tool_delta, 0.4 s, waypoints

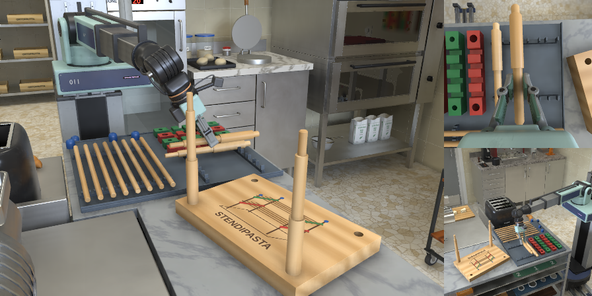R -31 358 995, 46 87 18, 39 -1 -92, 16. Base. Camera 437, 0 36 93, 100 0 0

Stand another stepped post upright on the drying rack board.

R554605462477474455484 B500500500
